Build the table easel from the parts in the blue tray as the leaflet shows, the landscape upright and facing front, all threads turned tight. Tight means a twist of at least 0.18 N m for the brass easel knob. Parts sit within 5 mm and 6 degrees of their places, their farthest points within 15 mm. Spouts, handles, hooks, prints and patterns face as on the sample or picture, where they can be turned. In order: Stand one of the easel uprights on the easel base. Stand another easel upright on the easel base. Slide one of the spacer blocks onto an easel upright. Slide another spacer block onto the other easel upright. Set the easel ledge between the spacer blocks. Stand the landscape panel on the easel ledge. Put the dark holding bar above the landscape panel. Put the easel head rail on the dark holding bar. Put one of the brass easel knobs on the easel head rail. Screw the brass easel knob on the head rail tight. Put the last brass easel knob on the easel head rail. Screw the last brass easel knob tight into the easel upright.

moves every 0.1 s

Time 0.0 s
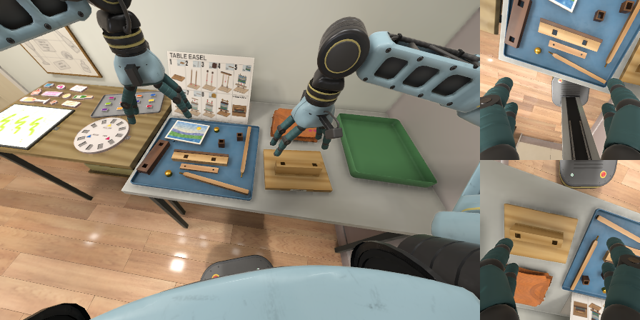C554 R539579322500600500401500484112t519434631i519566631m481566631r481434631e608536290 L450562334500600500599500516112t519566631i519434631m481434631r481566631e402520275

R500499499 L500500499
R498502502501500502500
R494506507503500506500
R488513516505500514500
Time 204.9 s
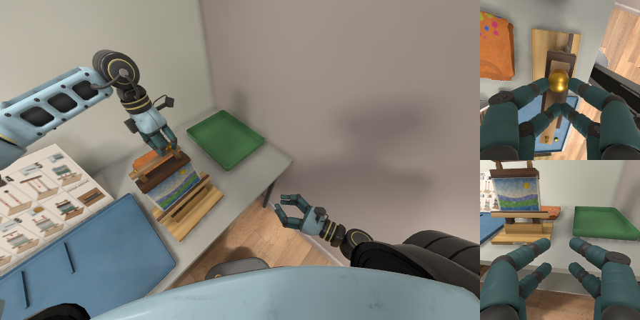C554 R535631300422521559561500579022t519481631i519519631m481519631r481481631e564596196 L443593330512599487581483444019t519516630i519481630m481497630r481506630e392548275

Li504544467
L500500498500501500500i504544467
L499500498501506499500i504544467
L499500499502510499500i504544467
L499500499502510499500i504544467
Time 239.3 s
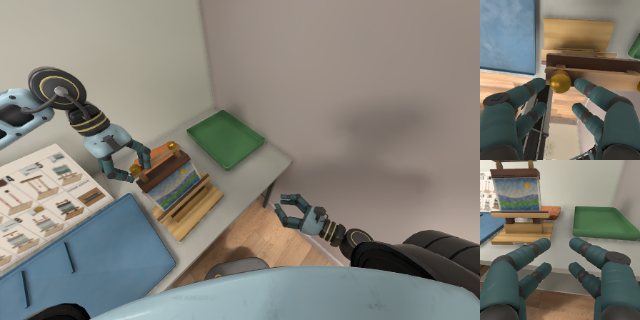C554 R535631301422521559561500579022t519481631i519519631m481519631r481481631e564596196 L428592311517597485552504585034t518525631i519474631m481475631r481524631e378550255

L505500510488432510500e504493508
L502501510488432510500
L500501509489432510500
L498501509489432510500
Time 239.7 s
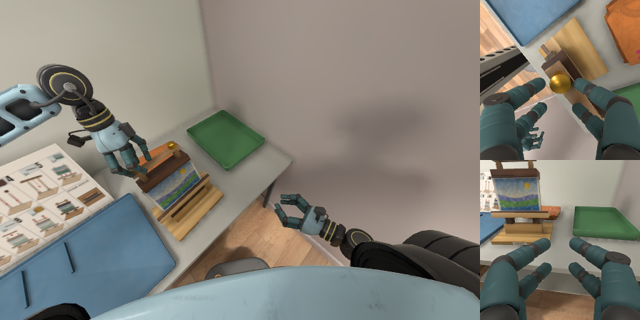C554 R535631301422521559561500579022t519481631i519519631m481519631r481481631e564596196 L429592315517597486472519594034t518525631i519474631m481475631r481524631e379548258

L496501508488432510500
L494502507488432510500
L492502505488432510500
L491502503488432510500
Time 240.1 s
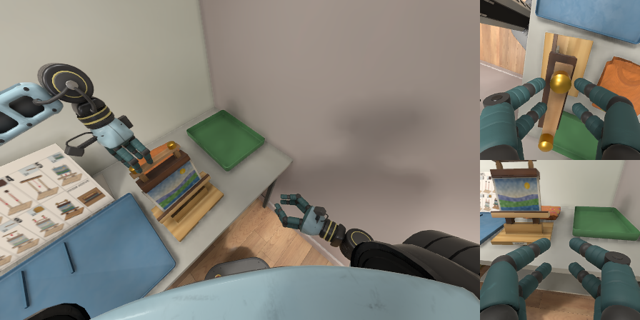C554 R535631300422521559561500579022t519481631i519519631m481519631r481481631e564596196 L426593318517597486411522539034t518525631i519474631m481475631r481524631e380548259

L490502501488432510500e498496496
L489502499488432510500e498493495
L490502496488432510500e497496494
L491501495489435510500e497496493
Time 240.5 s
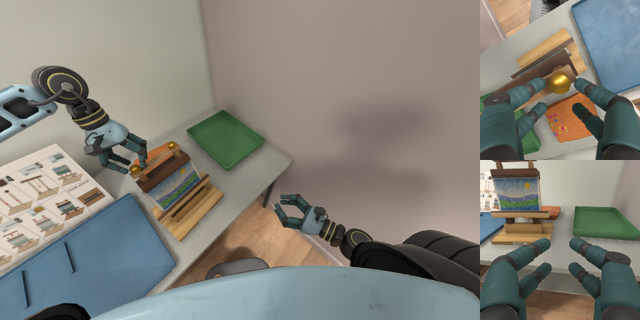C554 R535631300422521559561500579022t519481631i519519631m481519631r481481631e564597196 L422594318517597486410510458034t518525631i519474631m481475631r481524631e379546258

L495500495492455507500e498499496
L498500497496477504500e499500498
hold
hold
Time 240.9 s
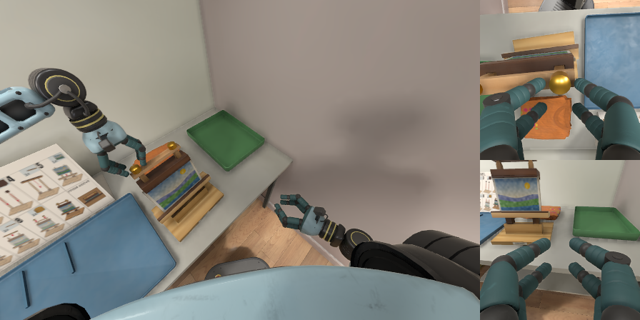C554 R535632301422521559561500579022t519481631i519519631m481519631r481481631e564597196 L421595317517598486426503433034t518525631i519474631m481475631r481524631e378547256

L501499499500500500500
Lt500494500i500505501m500505500r500496501
Li500505501
Lt500494500i500505500m500506500r500496500
Lt500495500i500506500m500506500r500495500
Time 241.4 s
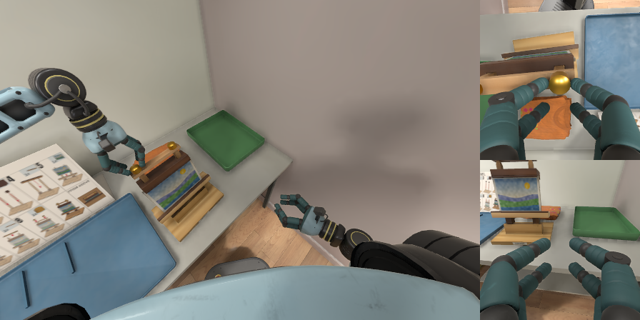C554 R535632301422521559561500579022t519481631i519519631m481519631r481481631e564597196 L421595317517597485426503433024t518519632i519479632m481479631r481521631e378547256

Lt500494498i500509497m500507498r500492498
Lt500485493i500524490m500521491r500478491
L501499499501504499500t500477488i500534481m500530483r500469483
L504498501504524496500t500481491i500530485m500520489r500479489
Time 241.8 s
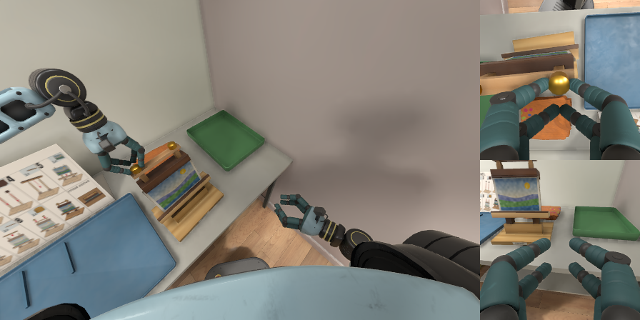C554 R535632301422521559561500579022t519481631i519519631m481519631r481481631e564597196 L421595317517597486426503433019t518516630i519481631m481494626r481505626e378547256

L507497503509547493500t500485494i500526488m500510495r500490495
L510497503512563491500t500487495i500524489m500508496r500492496
L511497501513569490500i500523490m500507497r500493497
L512496498512571490500t500488495i500522491m500506497r500494497e502501504
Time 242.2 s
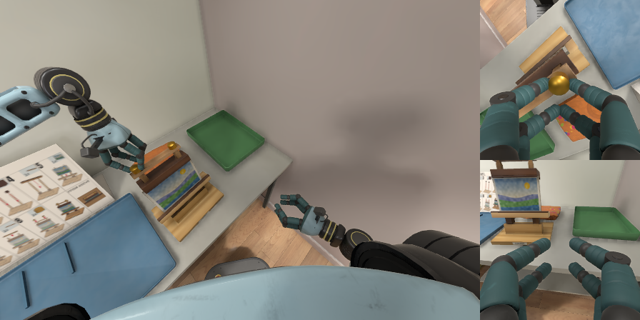C554 R535632300422521559561500579022t519481631i519519631m481519631r481481631e564597196 L424595318517598486402516493019t518516630i519481631m481494626r481506626e379548258

L512496496512571490500i500521491m500505497r500495497e501500502
L511496493513571490500t500489496i500520492m500504498r500496498e500500500
L509496492513571489500
L507496490513571489500i500521491m500505497r500495497
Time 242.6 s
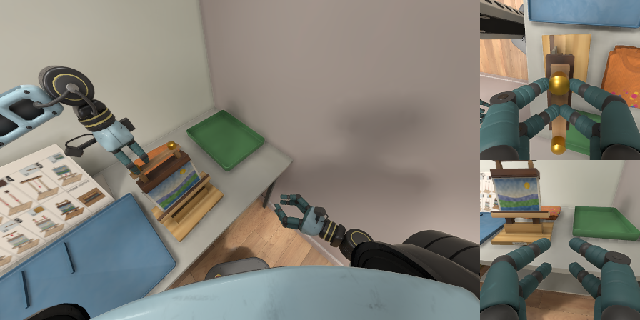C554 R535631300422521559561500579022t519481631i519519631m481519631r481481631e564596196 L428594316518597486434522572020t518517630i519481631m481494626r481506626e379548258

L505496489512571490500
L502496488513571490500
L500496487513571490500t500487495m500506497r500494497
L497497488513571490500
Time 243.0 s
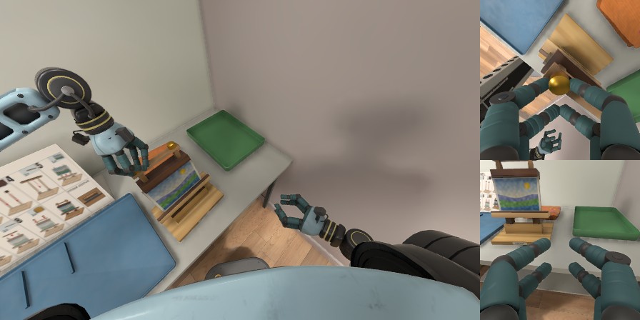C554 R535631300422521559561500579022t519481631i519519631m481519631r481481631e564596196 L429593313518597486515511598019t518517631i519481631m481494626r481506626e378550256

L495498488513571490500e496502492
L493499490513571490500e496500491
L492499492513571490500e496500491
L491500494513571490500e497500492
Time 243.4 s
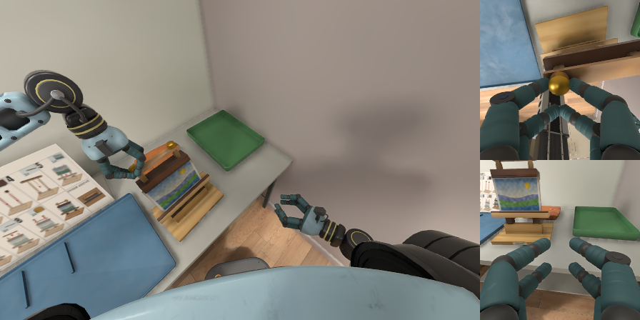C554 R535631300422521559561500579022t519481631i519519631m481519631r481481631e564596196 L426593310518597486585492552019t518517630i519481631m481494626r481506626e377550253

L490500496513571490500
L490501499513571490500
L490501501513572490500
L491501504513572490500
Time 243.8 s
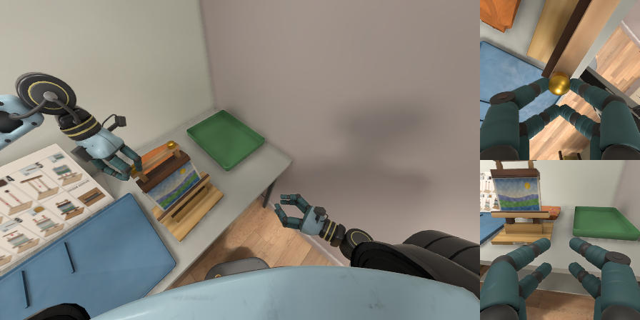C554 R535631301422521559561500579022t519481631i519519631m481519631r481481631e564597196 L423593309518597485592478468019t518517630i519481631m481494626r481506626e376551251

L492501506513571490500i500522490m500507497r500493497
L494501508513571490500
L496501509513571490500
L498501510513571490500e503500508
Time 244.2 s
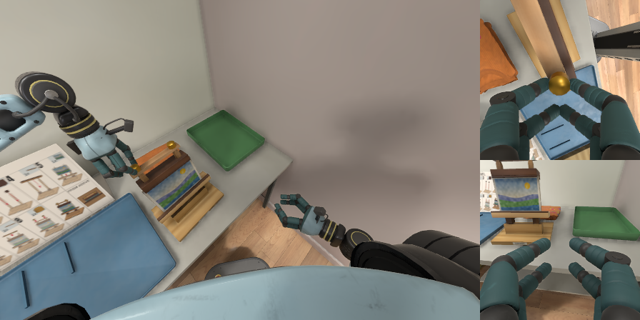C554 R535631301422521559561500579022t519481631i519519631m481519631r481481631e564596196 L420594312517597485532480407019t518517630i519481631m481494626r481506626e377553253

L500501510512567490500
L501500506509547493500
hold
L501499500502508499500
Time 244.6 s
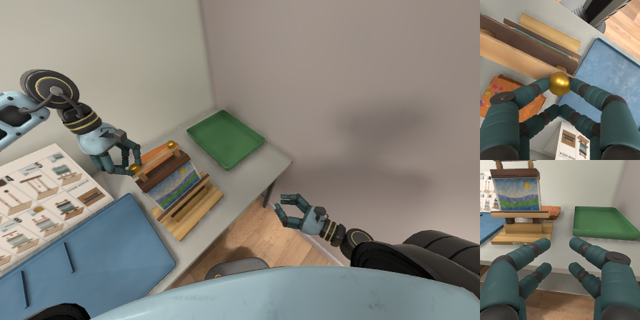C554 R535631300422521559561500579022t519481631i519519631m481519631r481481631e564596196 L420594315517597486470491405019t518517630i519482631m481494626r481506626e378553255

hold
hold
hold
L501499498499497500500t500490497i500516494m500505498r500495498
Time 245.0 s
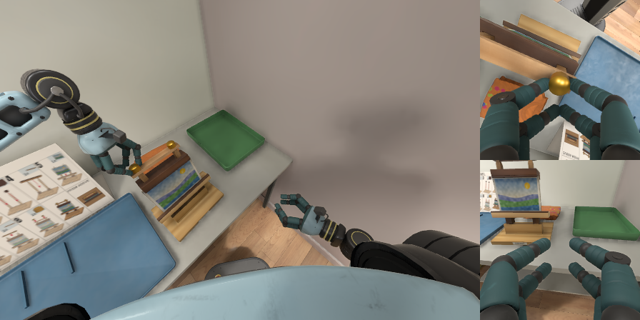C554 R535631301422521559561500579022t519481631i519519631m481519631r481481631e564596196 L420594315517597486469492405019t518517630i519482631m481494626r481506626e378553255

L500499498499493501500t500497499i500506498m500502499r500498499
L500499496497485502500t500501500i500499500m500499500r500501500
L500499495496475504500t500503500i500497500m500497500r500503500
L501498492492459506500t500505500i500495500m500495500r500505500
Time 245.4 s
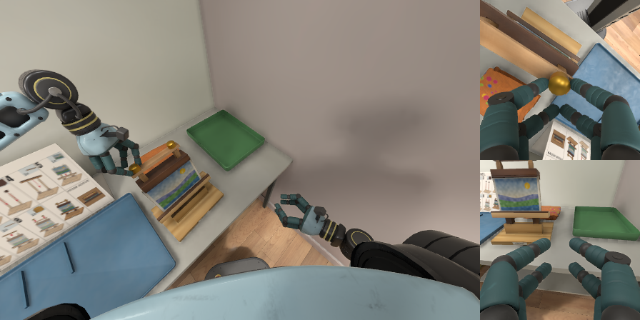C554 R535631301422521559561500579022t519481631i519519631m481519631r481481631e564596196 L420594314517597486490487401025t518520631i519479631m481492627r481508627e377553254

L502496491490445508500t500507500i500493500m500488503r500512503
L503495490488436509500t500505500i500496500m500487503r500513503
L505494490488433510500i500499500m500489503r500512503
L507495491488432510500m500492502r500508502e498494496
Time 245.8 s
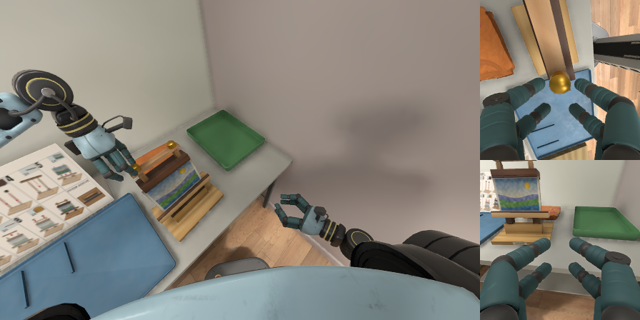C554 R535631301422521559561500579022t519481631i519519631m481519631r481481631e564596196 L421593311518597485562477425035t518525631i519474631m481479630r481521630e377552252

L509496492488432510500e499495497
L510496494488432510500m500497501e500494501
L511497496488432510500e500496501
L512497499488432510500
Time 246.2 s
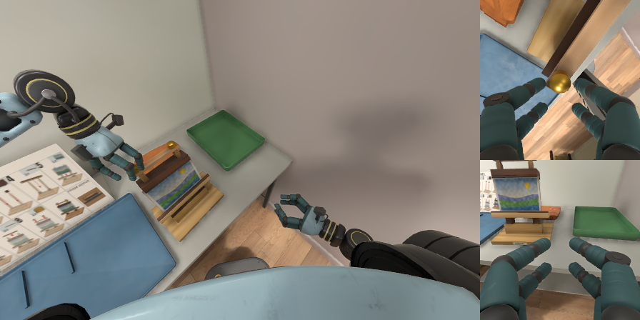C554 R535631301422521559561500579022t519481631i519519631m481519631r481481631e564597196 L424592309518597486598482498035t518526631i519475631m481475631r481524631e376551252

L512498501488432510500r500501500
L511498503487432510500
L510499505487432510500
L508499507488432510500
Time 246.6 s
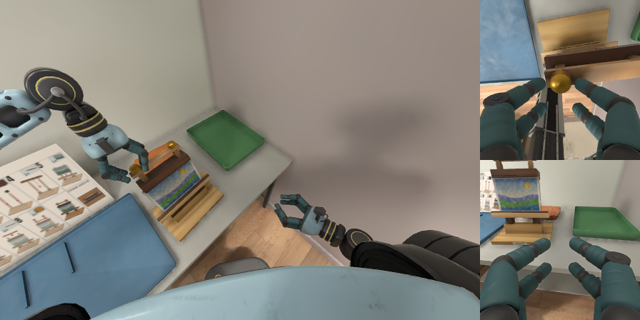C554 R535631301422521559561500579022t519481631i519519631m481519631r481481631e564597196 L427592311518597485568499573035t518526631i519475631m481475631r481525631e377550254

Re501500500 L507500509488432511500e504494510
L504500510488432511500
L502500510488432510500
L500501510488432510500
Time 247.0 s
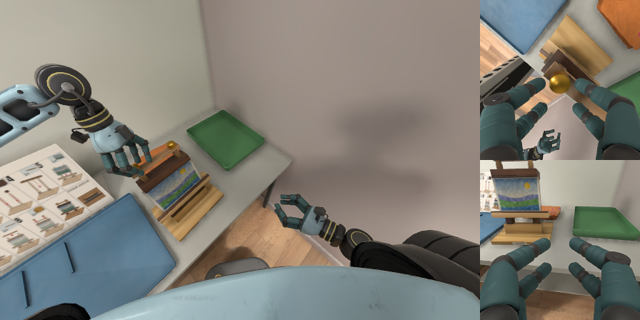C554 R534631301422521559561500579022t519481631i519519631m481519631r481481631e564596196 L428592314518597485492516598035t518526631i519475631m481475631r481525631e379548258

L498501509488432510500
L496502508488432510500
L494502507488432510500
L492502505488432510500e500494499
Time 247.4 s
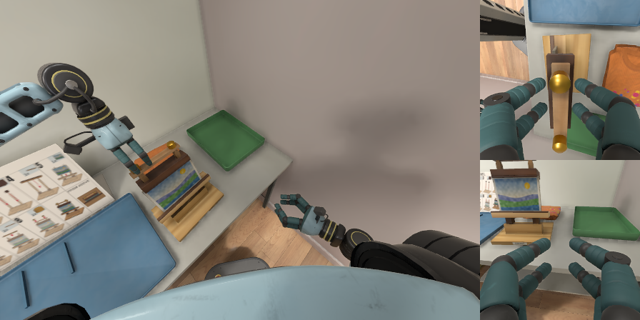C554 R535631301422521559561500579022t519481631i519519631m481519631r481481631e564596196 L427593318518597485421523557035t518526631i519475631m481475631r481525631e380548259

L491502503488432511500
L490501501488432511500
L490501499488432510500
L490502496488432510500
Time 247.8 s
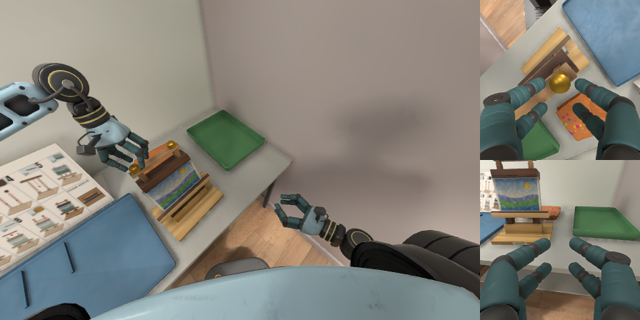C554 R535631301422521559561500579022t519481631i519519631m481519631r481481631e564596196 L423593318518597486404514477035t518526631i519475631m481475631r481525631e379546258

L491502495488436509500
L495501495492455507500
L498500497
hold
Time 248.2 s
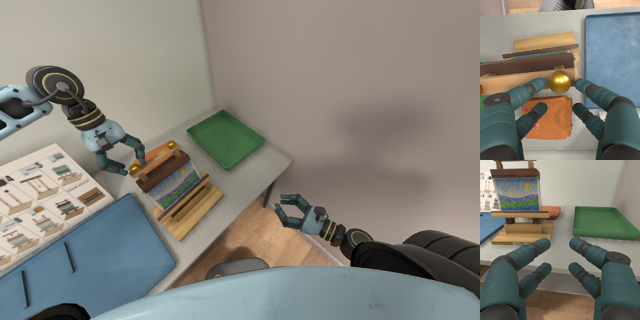C554 R535631301422521559561500579022t519481631i519519631m481519631r481481631e564596196 L421594317517597486426503433035t518526631i519475631m481475631r481525631e379546257

hold
L501499499500500500500
hold
Lt500495500i500505500m500505500r500496500
Lt500491500
Lt500496500i500505500m500505500r500496500
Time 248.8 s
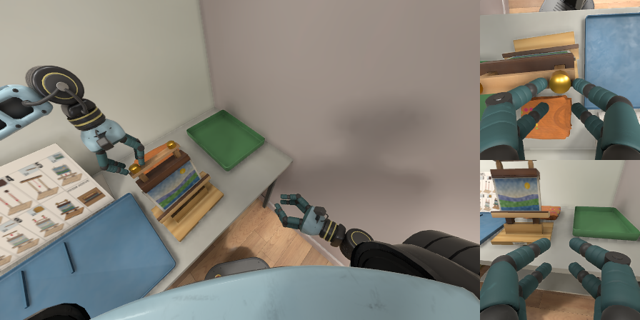C554 R535631301422521559561500579022t519481631i519519631m481519631r481481631e564596196 L421594317517597485426503433027t518521631i519478631m481478631r481523631e379546257

Lt500496500i500505500m500505500r500496500
Lt500501500i500502500m500504500r500496500
Li500499500r500496500
Lt500495499i500509498m500507498r500494499
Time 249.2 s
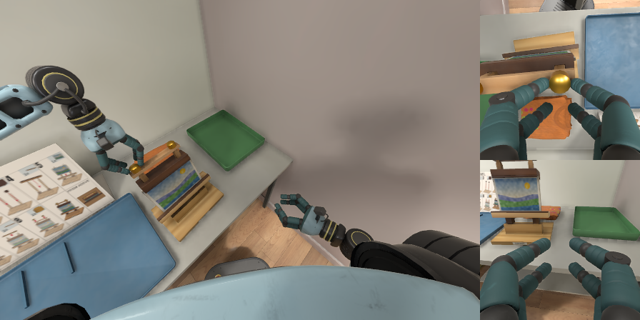C554 R535631301422521559561500579022t519481631i519519631m481519631r481481631e564596196 L421594317517597485426503433025t518520631i519479631m481483631r481518631e379546256

Lt500482493i500526488m500523489r500478490
Lt500473486i500539476m500536477r500465478
Lt500473486i500539475
L501499499500504499500t500477489i500535480m500520487r500480487
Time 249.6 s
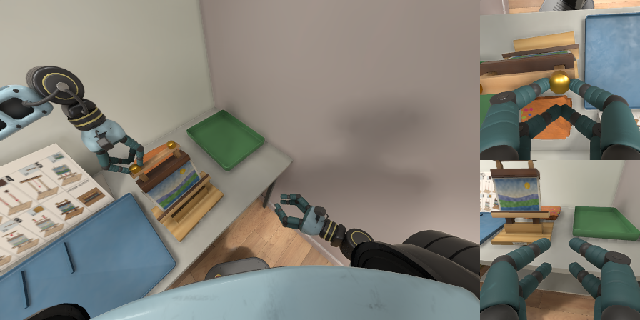C554 R535631301422521559561500579022t519481631i519519631m481519631r481481631e564596196 L421594317517597486426503433019t518517630i519482631m481496626r481506626e379546256

L504499501504524496500t500480490i500533482m500517489r500482489
L508498502508547493500t501481492i500531484m500516491r500484491
L511498502512563491500i500530485m500515492r500485492e503499506
L512497501513569490500t500482492m500514492
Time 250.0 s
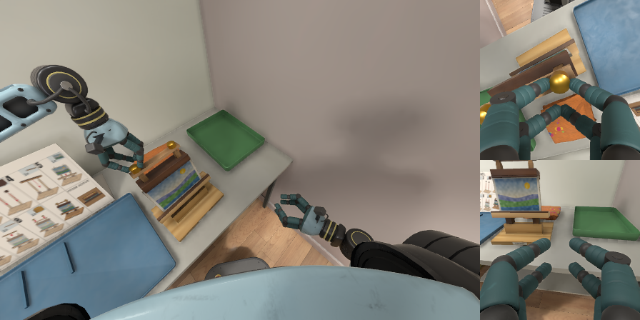C554 R535631300422521559561500579022t519481631i519519631m481519631r481481631e564596196 L423594318518597485405513472019t519517630i519482631m481496626r481506626e379547258

L512497498513571489500t500482493i500529486r500486492
L512497496513571489500i500528486m500513492
L511496494513571489500
L509496492513571489500t500483493i500527487m500512493r500487493
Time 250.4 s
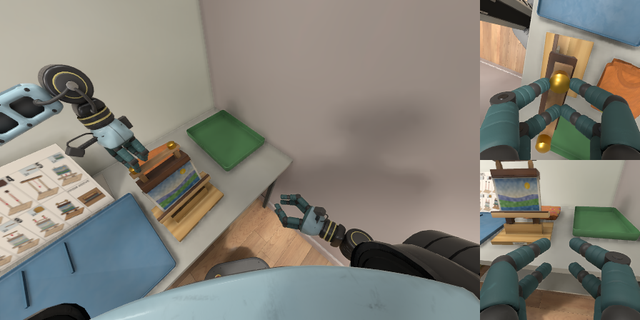C554 R535631300422521559561500579022t519481631i519519631m481519631r481481631e564596196 L427593317518597485420523555020t519518630i519482631m481496626r481507626e380548259

L507496490513571489500r500488493
L505497488513571489500r500488494
L503497487513571489500m500511494e497501493
L501497487513571490500e496499492
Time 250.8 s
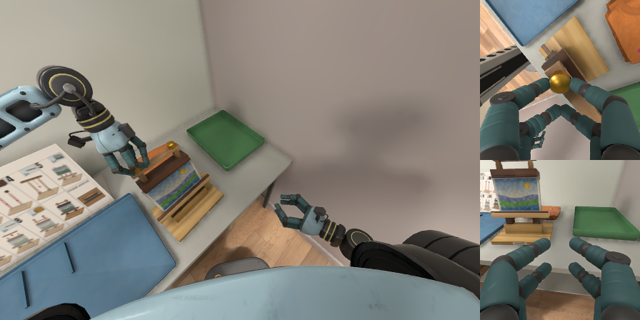C554 R535631300422521559561500579022t519481631i519519631m481519631r481481631e564596196 L429593314518597485494516598020t519518630i519482631m481496626r481507627e379549258

L498498488513571490500
L495499489513571489500
L493499490512572489500t500484494i501526488r500488494
L491500491513571489500
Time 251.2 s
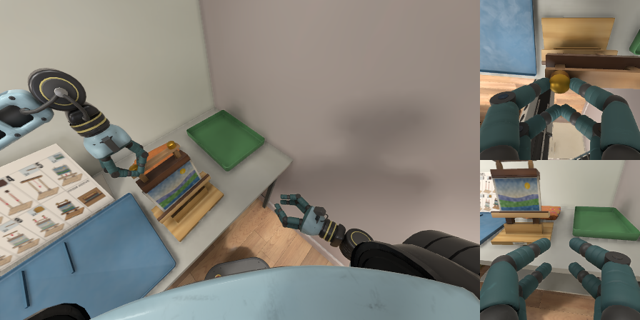C554 R535631301422521559561500579022t519481631i519519631m481519631r481481631e564596196 L427592310518597485572498569020t519518630i519482631m481496626r481507627e377550255

L490500494513571490500
L489501496513571489500
L489501499513571489500e498501495
L490501501512567490500e499501497
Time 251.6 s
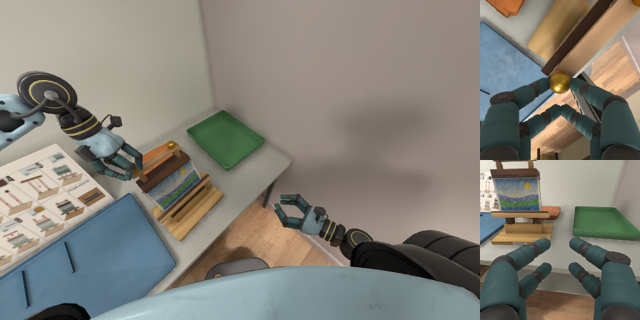C554 R535631301422521559561500579022t519481631i519519631m481519631r481481631e564596196 L423593309518597485597481489020t519518630i519482631m481496626r481507627e376552252

L494501501509547493500e499499498
L497500500i501525488m500510494r500489494
L500499500502508499500
Li501525489
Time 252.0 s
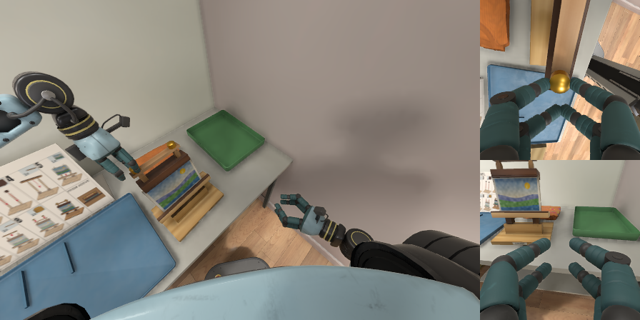C554 R535631301422521559561500579022t519481631i519519631m481519631r481481631e564596196 L422593309517597485583477449020t519518630i519482631m481496626r481507627e376551251

Li501525489
L501499499t500488496i501519492m500508496r500492496
L501499498499497500500t500496499i500507498m500503499r500497499
L502499498499493501500t500501500i500499500m500499500r500501500
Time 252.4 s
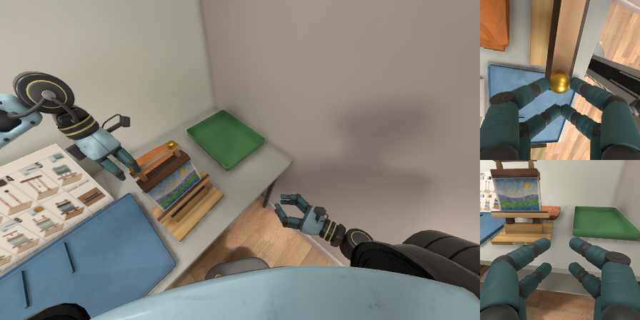C554 R535631301422521559561500579022t519481631i519519631m481519631r481481631e564596196 L422593309517597485584477450021t519519631i519481631m481495627r481508627e376551251

L503499498497485502500t500503500i500497500m500497500r500503500
L504498498496475504500t500505500i500495500m500495500r500505500
L507498497493460506500t500507500i500494500m500487503r500511502
L510497498491446508500t500504500i500496500m500485503r500512503
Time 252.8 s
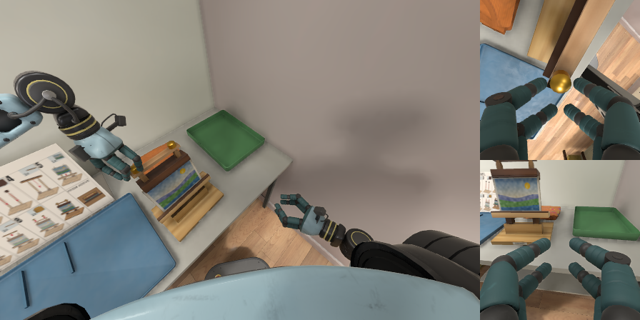C554 R535631301422521559561500579022t519481631i519519631m481519631r481481631e564596196 L423593309518597485597480483033t519525631i519475631m481487628r481515628e376551252

L511497500489438509500m500487503r500511503
L511497502489434510500m500492502r500507502
L511498504488434510500m500495501r500505501
L510499505488433510500m500497501e503495509
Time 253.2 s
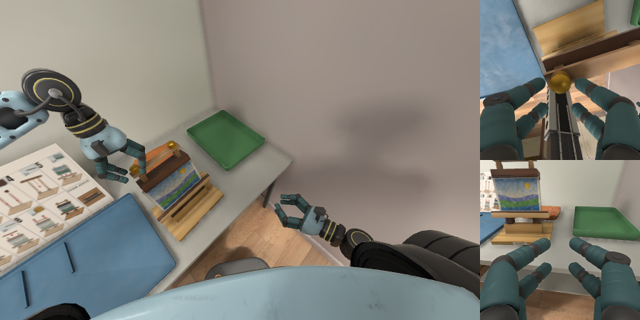C554 R535631301422521559561500579022t519481631i519519631m481519631r481481631e564596196 L427592310518597485580494559035t519526631i519474631m481476630r481524631e377551254

L508499507488433510500e504495510
Re500499501 L506499508488433510500e504494509
L504500509488434510500e504496508
L502501509488434510500e504497508
